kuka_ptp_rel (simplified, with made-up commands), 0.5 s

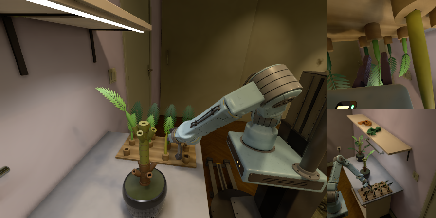R joints -66 57 -51 122 -61 16 138, 532 89 864, 51 -60 -61, 77 63 3, 23. Torso joints 500. Base. Camera 470 763 1313, 13 -91 -38, -99 -15 3

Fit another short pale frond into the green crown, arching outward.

PTP_REL {A1 0.82, A2 3.27, A3 -1.88, A4 -0.23, A5 0.11, A6 -4.47, A7 2.77}
